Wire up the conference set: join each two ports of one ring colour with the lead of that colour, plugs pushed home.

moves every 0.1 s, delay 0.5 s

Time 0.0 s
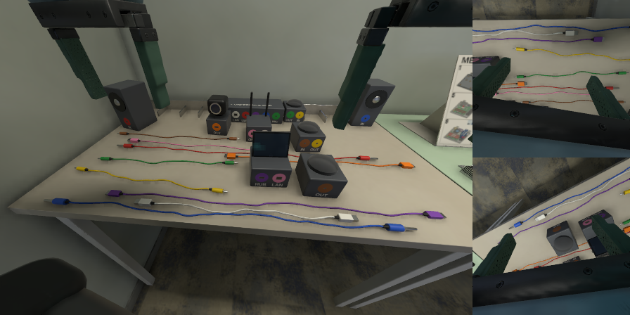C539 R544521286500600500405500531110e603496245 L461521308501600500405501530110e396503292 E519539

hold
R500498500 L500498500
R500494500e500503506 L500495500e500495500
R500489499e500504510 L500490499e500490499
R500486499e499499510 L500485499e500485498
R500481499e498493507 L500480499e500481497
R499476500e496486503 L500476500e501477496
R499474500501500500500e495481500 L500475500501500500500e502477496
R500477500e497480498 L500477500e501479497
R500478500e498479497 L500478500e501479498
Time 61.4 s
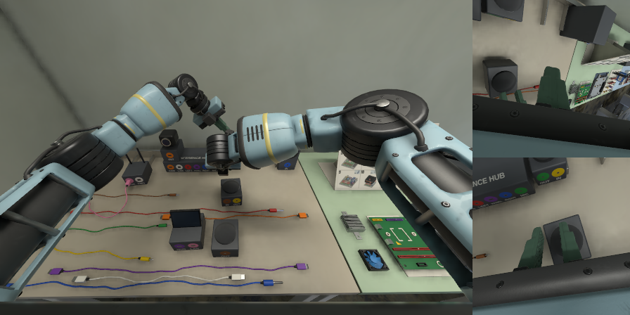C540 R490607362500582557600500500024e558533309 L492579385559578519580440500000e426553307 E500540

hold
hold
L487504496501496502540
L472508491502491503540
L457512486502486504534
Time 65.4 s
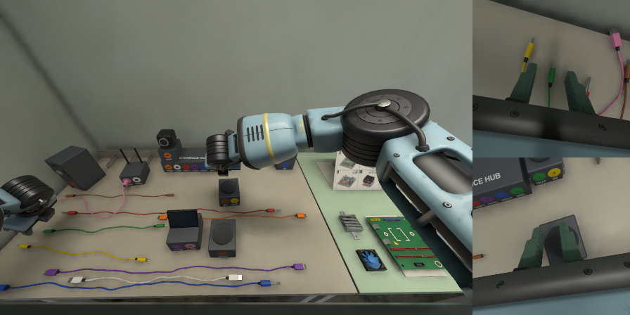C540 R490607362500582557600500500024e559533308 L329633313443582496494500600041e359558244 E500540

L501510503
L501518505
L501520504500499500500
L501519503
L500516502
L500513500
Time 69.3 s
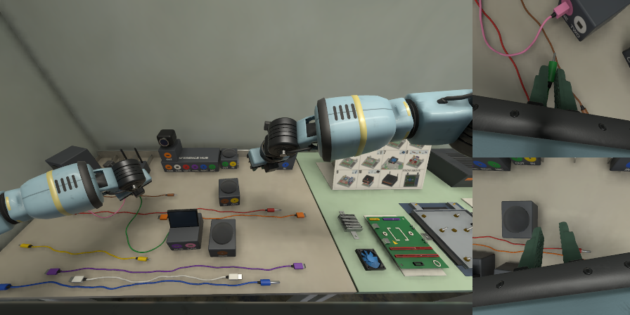C540 R520598354485588546595500530024e595524301 L407626352458582539568500573010e376566276 E500540

L553504521500516500500e531502522
L553503521501515500500e533503521
L553503521501515500500
L553504521500516500500
L553503521500516499500
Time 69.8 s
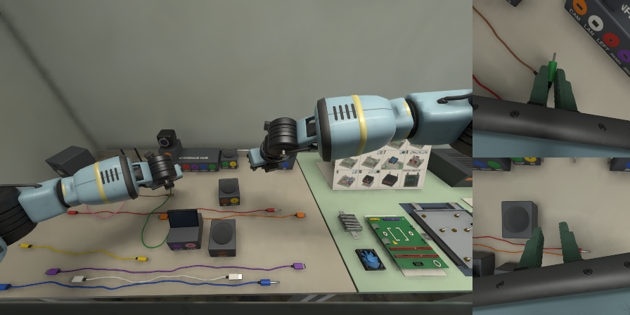C540 R520598354485588546595500530024e595524301 L433627363470582549585500553010e390569289 E500540

L553503520500515499500
L553504520500515500500
L550505520501515500500
R500500500 L539508520501512500500
L526513518500508499500
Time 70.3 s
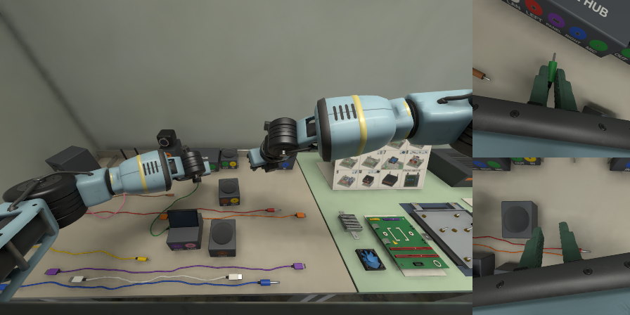C540 R520598354485588546595500530024e595524301 L464629376486582556597500523010e409571299 E500540

L514516516500504499500
L505515514
L501509509
L500503503
hold
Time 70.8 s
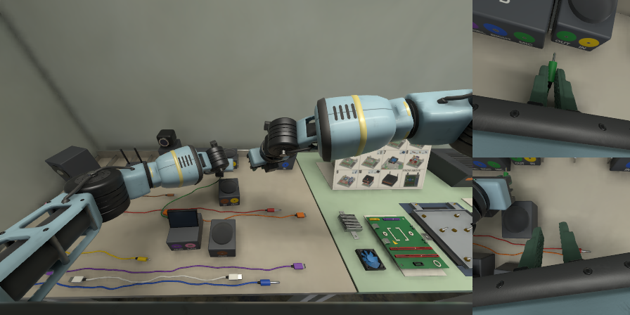C540 R520598354485588546595500530024e595524301 L485633387499582558600500502010e429573304 E500540

hold
hold
hold
R500499500 L499499500
hold
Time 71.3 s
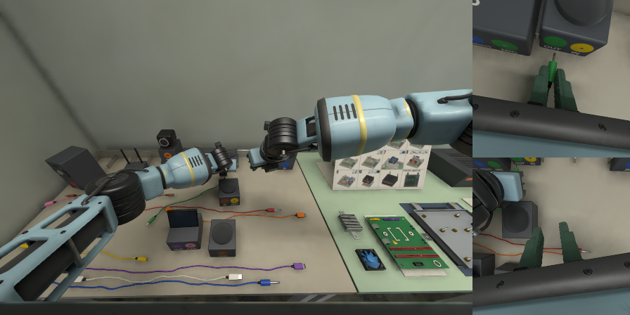C540 R520598354485588546595500530024e595524301 L486637390499581558600500502010e434575304 E500540

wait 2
L499500506
L499500512
R500500501 L500500512
L501500509
L500500506500500501500
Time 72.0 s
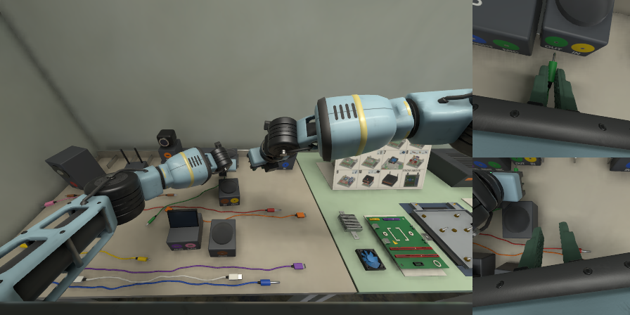C540 R520598354485588546595500530024e595524301 L485636390499581558600500502010e434575304 E500540

hold
hold
hold
L500500502
L499500504
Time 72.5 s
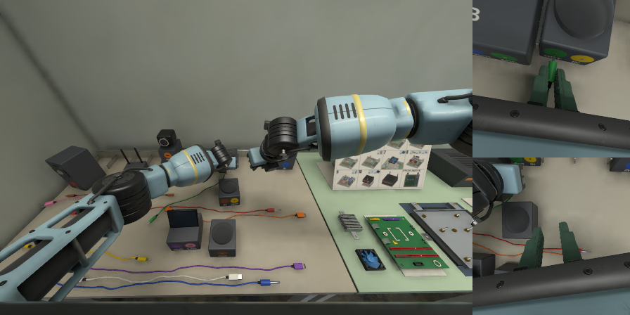C540 R520598355485588546595500530024e595524301 L485636395499581558600500502010e440575304 E500540

L499500505
L498500507501500500500
L497500508
L496500509
L495499510502499500500
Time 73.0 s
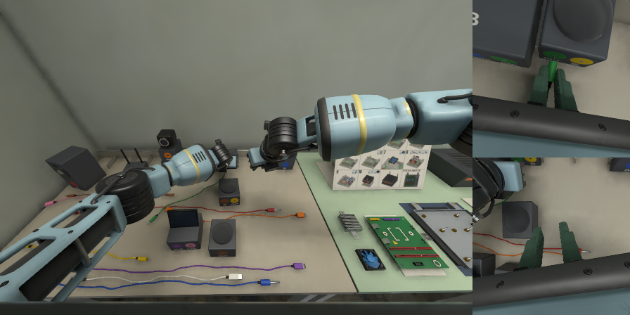C540 R520598355485588546595500530024e595524301 L485636396499582558600500502010e440575304 E500540

L495499510
hold
hold
hold
L497500504
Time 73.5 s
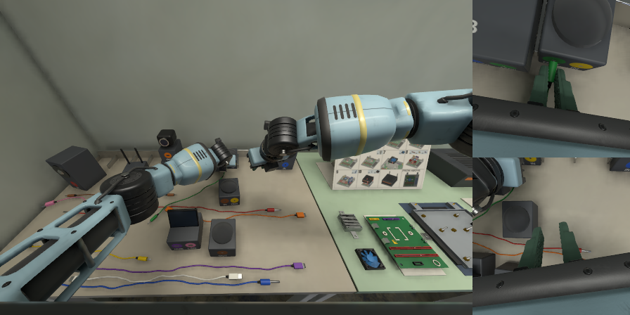C540 R520598355485588546595500530024e595524301 L484636398499582558600500501010e443575304 E500540

L499500502501500501500
L500501500
R500501500 L501501498500500500500
hold
hold
hold
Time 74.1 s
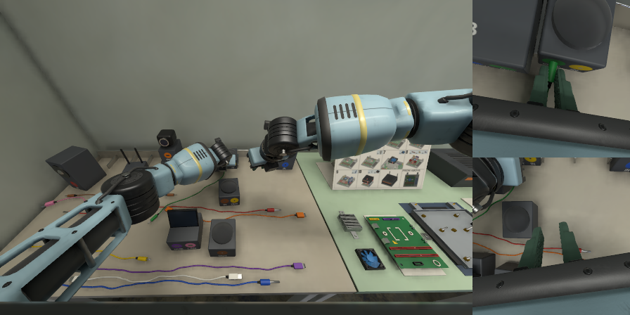C540 R520598355485588546595500530024e595524301 L485636398499582558600500502010e443574304 E500540

L501501498499500500511
hold
hold
hold
L499495497
L499488492
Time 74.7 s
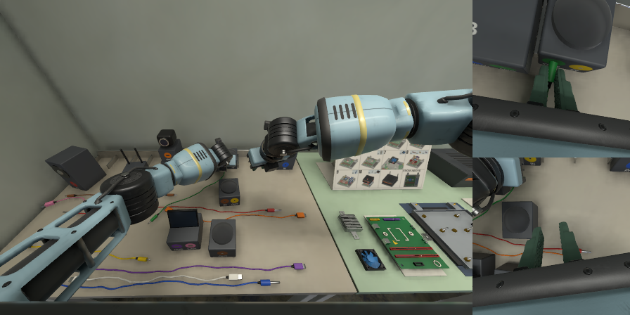C540 R520598354485588546595500530024e595524301 L485636398499581558600500502010e443575304 E500540

L499481487500502500500
L499478483499504500500
L497479482498506500500e471487502
L495481482496510500500e471486500
L494484481494514500500
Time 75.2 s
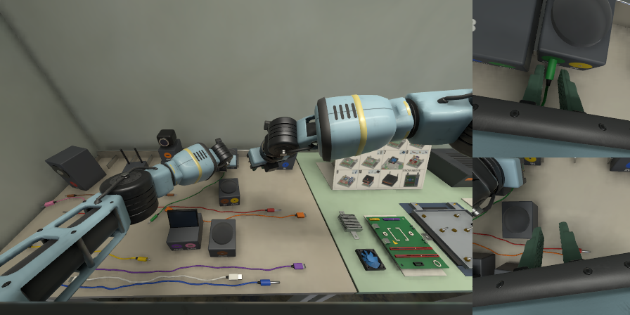C540 R520598354485588546595500530024e595524301 L485635396499582557600500502021e439574304 E500540

L494485482494515501500
L494489484495513501500
L496491488496510501500
L498494493498506500500
L499498497499502500500
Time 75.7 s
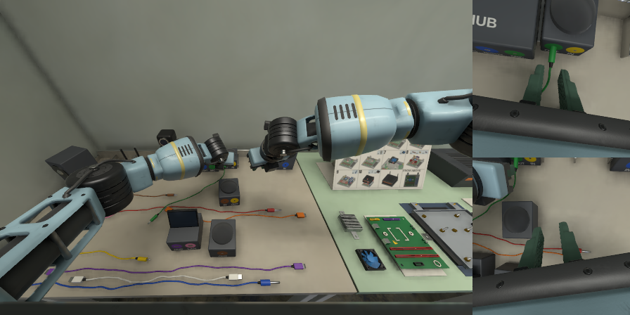C540 R520598354485588546595500530024e595524301 L483625387506584554599500489021e424568305 E500540

hold
hold
B500501500
B504505500
B510513501
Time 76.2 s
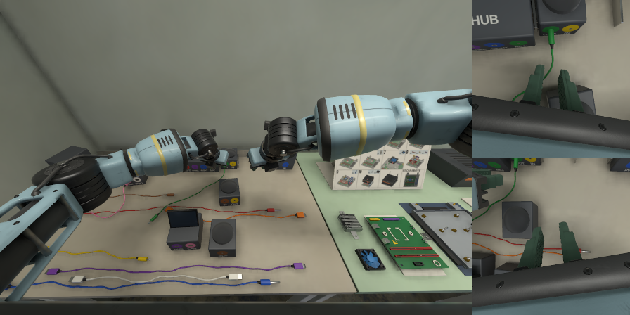C540 R520598355485588546595500530024e595524301 L481620380514587546596500471021e417565304 E500540

B517521501
B521527501
B523529501
B521526501
B516520501
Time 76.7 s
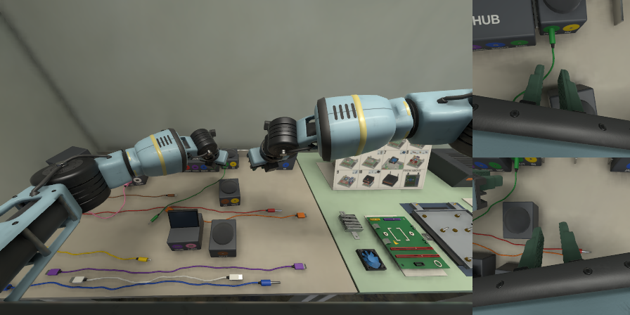C540 R520598355485587546595501530024e595524301 L481619380513588546596501472021e417565304 E500540

R502499499500500500500 B509512501
hold
R502499498
hold
hold
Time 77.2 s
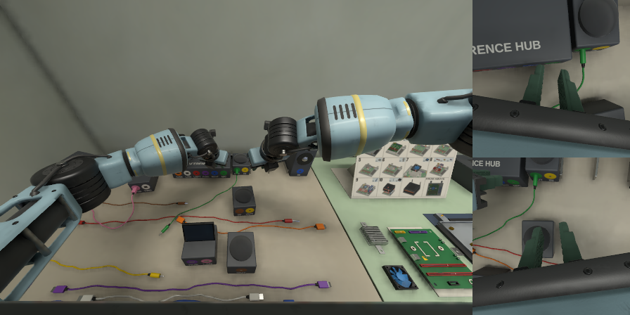C540 R520598354485588546595500530024e596524300 L481620380514588546596500471021e418565303 E500540

hold
hold
hold
hold
hold
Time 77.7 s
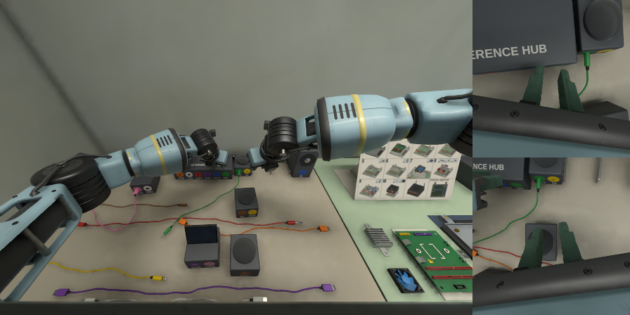C540 R520598355485588546595500530024e595524301 L481620380514588546596500472021e417565304 E500540

hold
L498500497500505500521
L497501494500510500500
L495501491501515500500
L495501489501518499500
L494501489500518499500
